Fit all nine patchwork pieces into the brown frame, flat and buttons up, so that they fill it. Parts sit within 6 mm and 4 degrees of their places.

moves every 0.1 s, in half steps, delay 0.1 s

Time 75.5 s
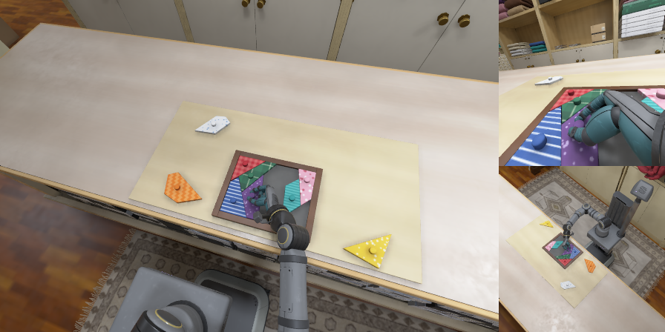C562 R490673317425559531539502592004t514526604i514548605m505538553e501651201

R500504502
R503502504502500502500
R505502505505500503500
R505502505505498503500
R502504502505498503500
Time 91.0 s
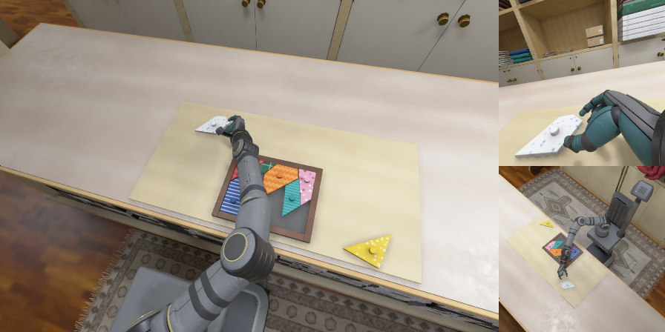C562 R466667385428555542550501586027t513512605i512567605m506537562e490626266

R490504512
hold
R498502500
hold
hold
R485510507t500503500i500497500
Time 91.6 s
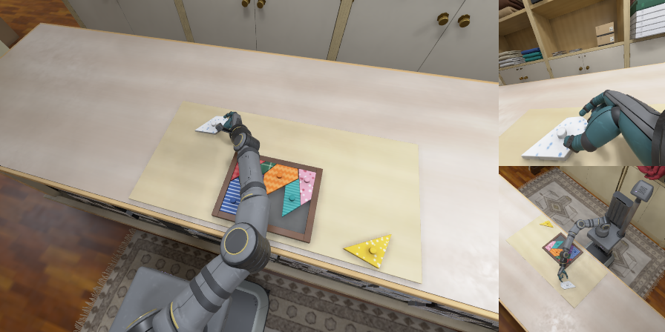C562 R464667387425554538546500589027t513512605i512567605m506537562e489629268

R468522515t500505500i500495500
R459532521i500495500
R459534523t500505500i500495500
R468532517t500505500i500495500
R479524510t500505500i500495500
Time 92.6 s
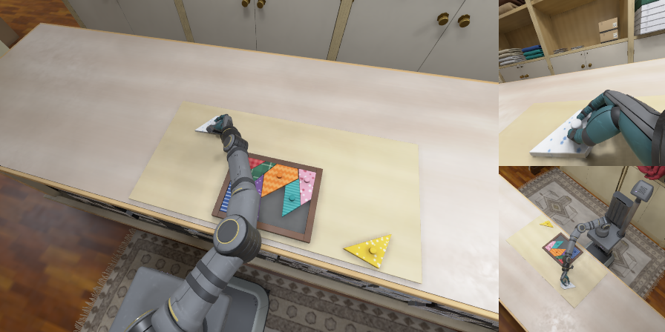C562 R455675392425554539546500589008t513525605i513554606m506537562e484633274

Rt500502499i500498499
Rt500506498i501494498m500500499
Rt500510496i501490496m500500497
Rt501512496i502489496
R502498500m500500497
R502482500m500500497
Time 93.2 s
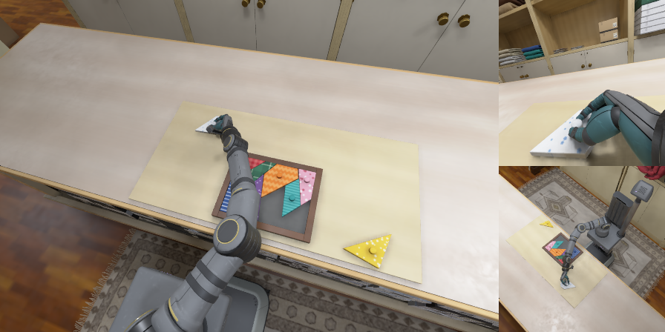C562 R455675392425554539546500589005t513526604i513552605m506537560e484633274

R502464498
R503446493500504500500m500500497
R508442487500510500500
R514456473500520500500
R520478460498530500500m500500498
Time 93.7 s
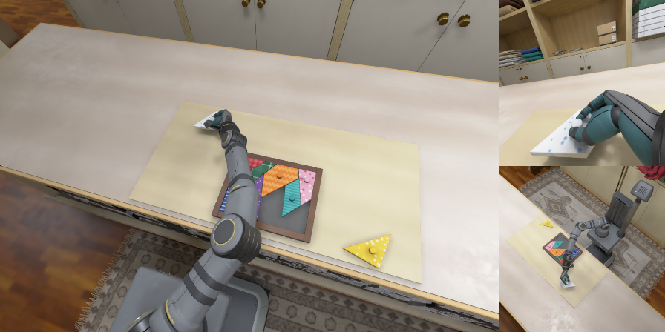C562 R455665390427554541549500587005t513527604i513552605m506537556e484621271

R524494449498538500500
R529500444500542500500
R531502442500544500500m500501498
R533502442500546500500
R531502442500546500500
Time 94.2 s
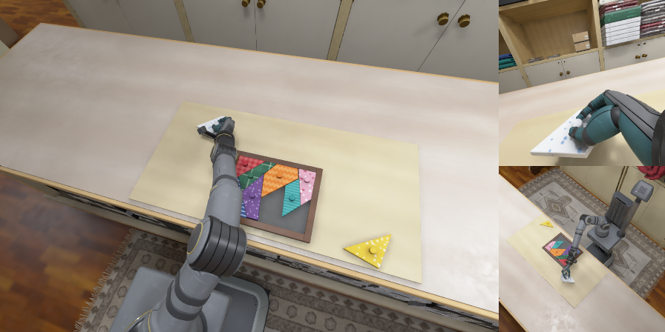C562 R462663379443554561573501568006t513527604i513552605m506537553e473599264

R531500442500546500500
R529500442500546500500
R529502442500546500500
R527504445500546500500
R527504445498546498500
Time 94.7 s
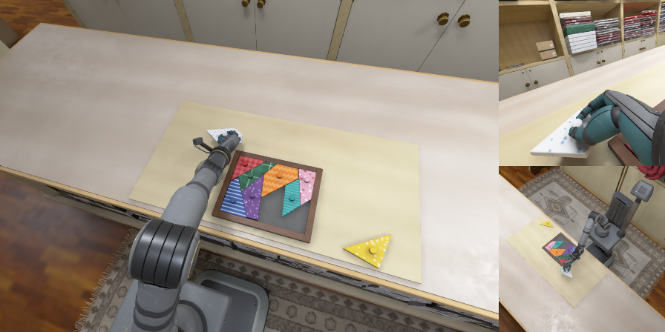C562 R470663366469553578593501537006t513527604i513552605m506538553e459588260

R525504445498546498500
R525504445498546500500
R525506445498546500500
R526506447498546500500
R524506449498546500500
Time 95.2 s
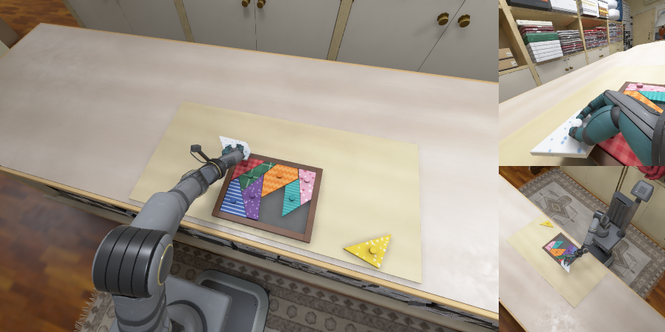C562 R478663353499554584600500501006t513527604i513552605m506538553e452584257

R524506449498544500500
R524506449500544500500
R524504449500544500500
R526504449500546500500
R528504451498546500500
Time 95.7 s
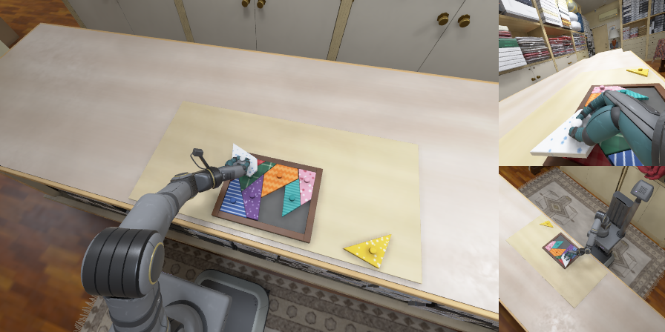C562 R485663341529554579594500465006t513527604i513552605m506538553e450584258

R528504451498546500500
R528504451500546500500t502511497
R530502448500546500500
R530502450500546500500
R530504450500546500500
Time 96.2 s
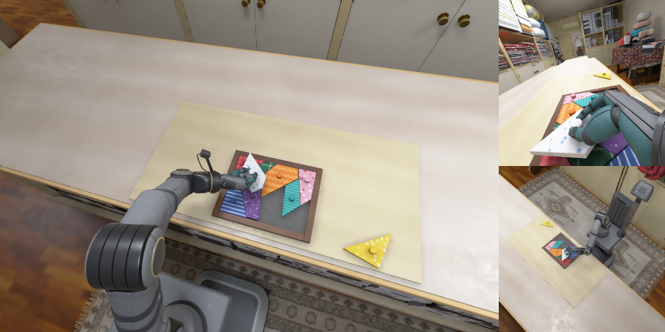C562 R492663328555554563575500434006t514527604i513552605m506538553e450586260

R530504450500546500500
R532502450500546500500
R532502450500546500500
R531502452500544500500
R529504455498542500500
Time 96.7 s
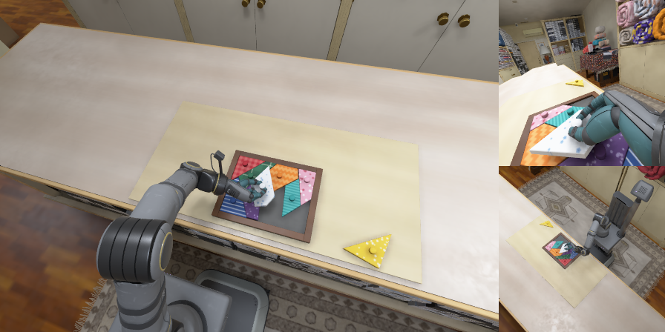C562 R499663316574554539547500412006t514527604i513552605m506538553e453588263

R526504459500536500500
R523506468500530500500
R515520479500520500500
R508534489500512500500
R505536495
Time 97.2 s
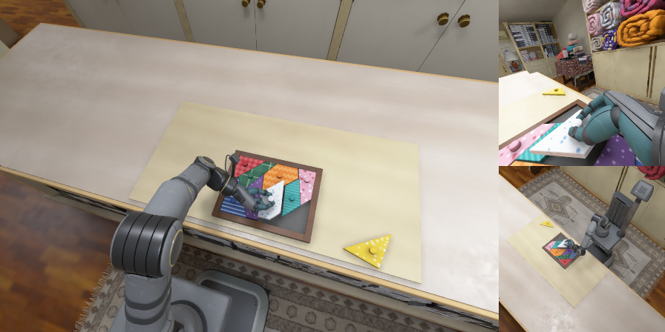C562 R504665308582554520524500403006t514527604i513552605m506538553e455591266

R502528500
R500516500
R500508500
hold
hold
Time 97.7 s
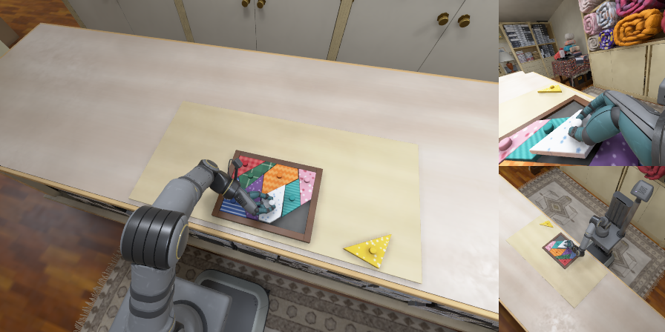C562 R505669307582554519523500403006t514527604i513552605m506538553e456593268

hold
R500502502498500502500
R500504502499498504500
R500506502499498504500
R500510500
R500514500
R500516500
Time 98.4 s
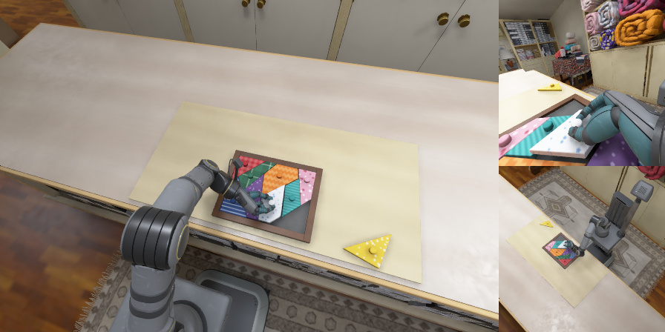C562 R504670308581556520524500403006t514527604i513552605m506538553e456593268

R502516500
R502512500
R502510500500498502500
R500510500
R500510500
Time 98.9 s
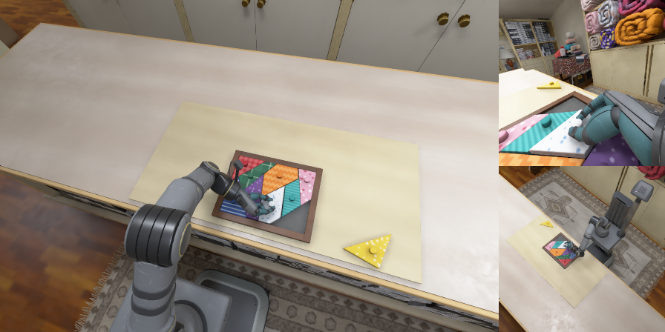C562 R505673308580556520524500403006t514527604i513552605m506538553e456594269

R500508500
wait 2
R502502500t500506499i500495499
Rt499500500i499500500
Rt500499500i500501500
R502502500t500499500i500502500
Rt500498500i500502500
R500498500t500497500i500503500
R500482500t500490500i500509500m500499504
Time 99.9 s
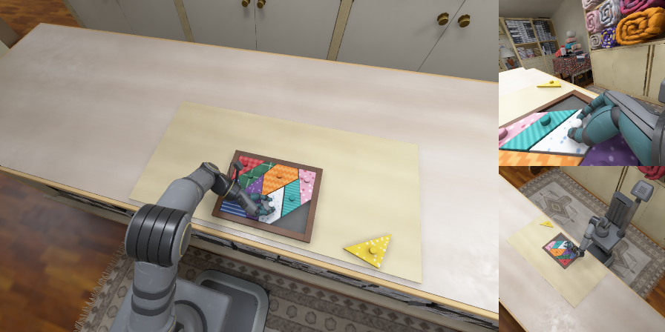C562 R504673308580557520525500403010t514523605i513555605m506538553e457594269

R500466498t500488500i500511500m500500505
R509458490t499491500m500500505
R523462480m499500505
R551478465500502500500m499500504
R575494453498504500500i500501500m500499504
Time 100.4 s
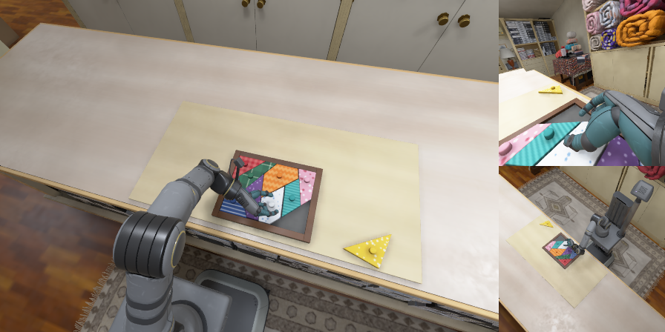C562 R508665304580557520524500403026t513513605i513566605m505537560e456589263

R594504444498506500500
R601506439500506500500
R605506434500506500500
R605506434500506502500
R605506434500506502500
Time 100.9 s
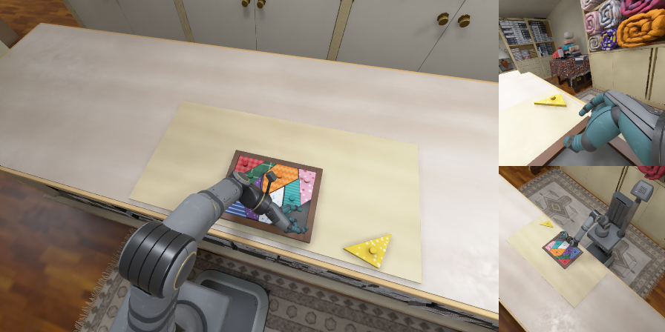C562 R531666290580557516520500402027t513512605i513566605m506536562e462588258

R605506434500506500500
R605506434500506500500
R603506436500506500500
R592506442
R577506451500504500500
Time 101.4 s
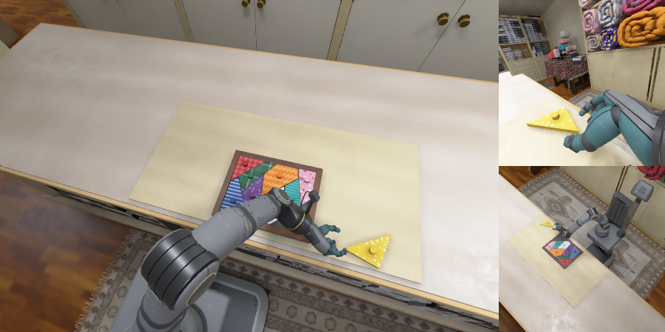C562 R555667275581558512515500401027t513512605i513566605m506536562e470590255

R555504467
R537504478500502500500
R518502489
hold
hold
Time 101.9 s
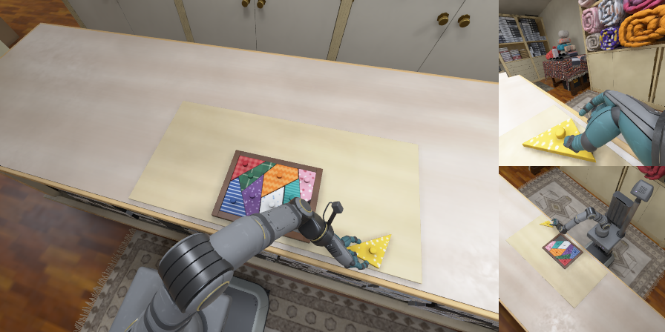C562 R563667270581558511514500401027t513512605i513566605m506536562e474592254

hold
hold
hold
R498504502
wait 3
R517512503t500503500i500497500
R536522506t500505500i500495500
R548532508t500506500
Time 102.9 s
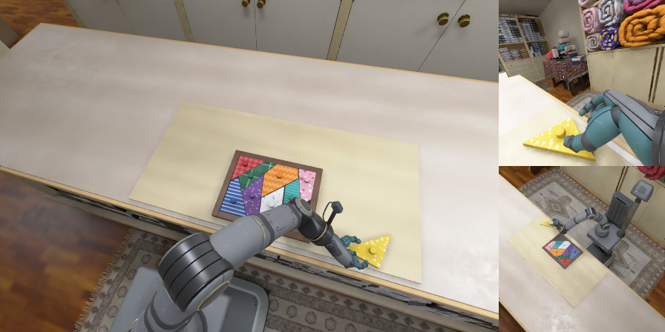C562 R564668271581558511514500401025t513513605i513565605m506536562e476594256

R546536509t500505500i500495500
R534532507t500505500i500495500
R521524505t500505500
R511514502t500505500i500495500
Rt500505500i500495500
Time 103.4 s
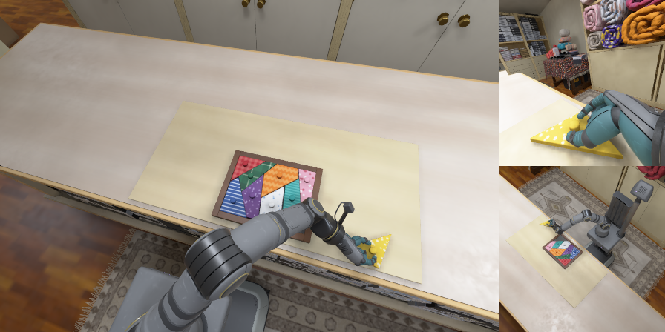C562 R572675272581558511514500401014t513521605i513558605m506536562e481600258

Rt500505500i500495500
Rt500506500i500495500
Rt500506500i499500500
Rt499502499i500498499
Rt500506498i501493498m500500499
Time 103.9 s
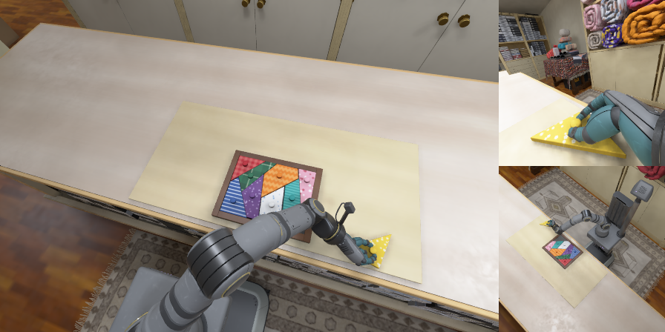C562 R572675272581558511514500401006t513526605i513554605m506536562e481600258

Rt500509497i502489497m500500497
Rt501511496i502488496
R500500500m500500497
R500484500m500500497
R498464500t500512497i501490497
R488446504500498502500m500500497
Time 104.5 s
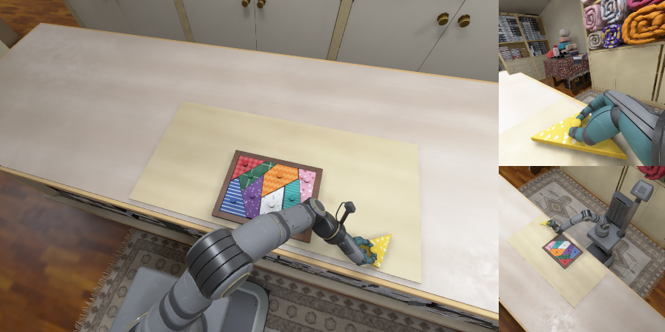C562 R572672272581558511514500401005t513526604i513552605m506537558e480599257

R473442510500496502500
R447456525500492500500
R421478535500488500500t502511497i502489497m500500498
R400494545500486500500
R390500549500484500500
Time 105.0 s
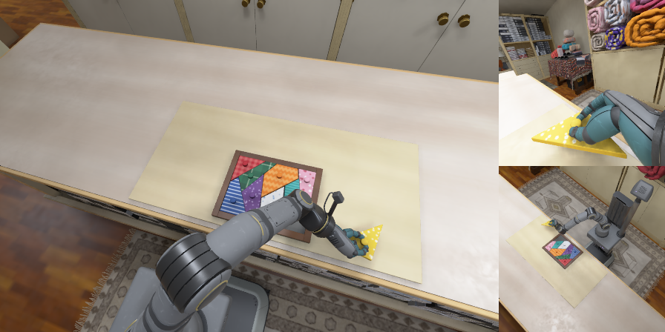C562 R559663278580558517521501402005t513527605i513553605m506537554e471589254

R385502551500482500500t501511496m500501498
R383504552500482500500
R385504551500482500500
R390504549500484500500
R408504542500486500500
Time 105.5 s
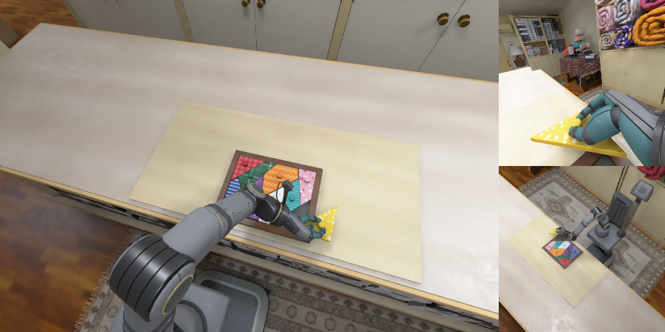C562 R532663290577558528534500406006t513527604i513553605m506538553e460584253

R427508534500490500500e483494497
R453522522500494500500
R474534512500496502500
R489536506
R496528503
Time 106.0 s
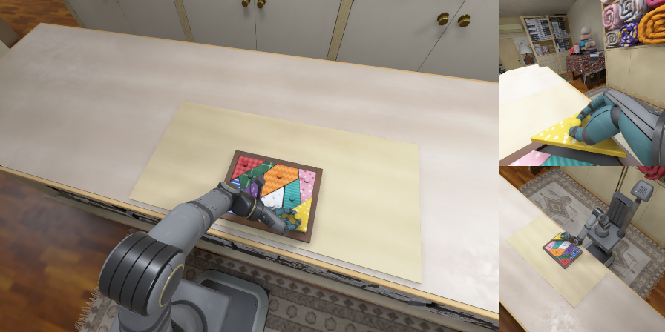C562 R521667295575558533539501408006t513527604i513553605m506538553e458585255

R500518502
R502508500500500500500
R502504500
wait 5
R500502502498504498500
R500506502
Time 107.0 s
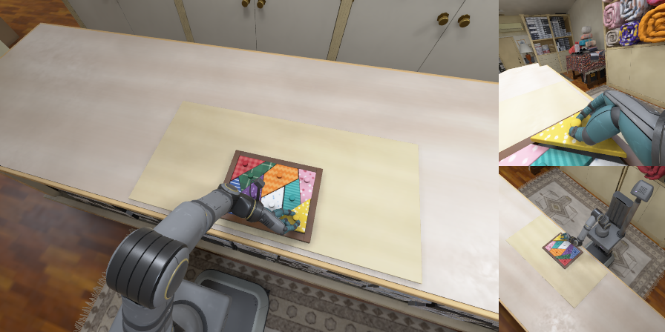C562 R521669295575558533539501408006t513527604i513553605m506538553e459586256

R500510502
R502512502
R502514502
R502516500
R500514500
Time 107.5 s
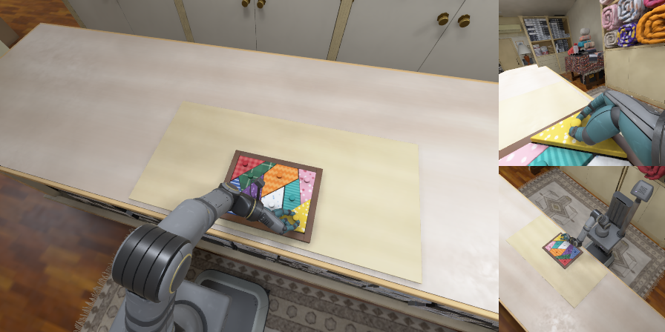C562 R521671296576558531538499407006t513527604i513553605m506538553e460587258

R500512500
R500510500
R502510500
R502510500
hold
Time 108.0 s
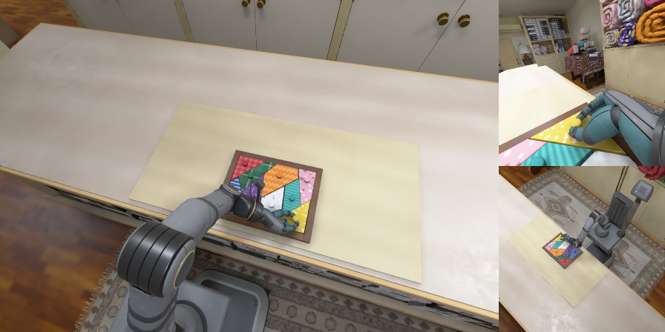C562 R521673295576558531538500407006t513527604i513553605m506538553e460588259

hold
R502502500t501510498i501490497
Rt500504499i500495499
Rt500499500i500501500
hold
R500502502t500499500i500502500
R500498500t500498500i500502500
R498482500t500496500i500504500
R497464496t500490500i500509500m500499504
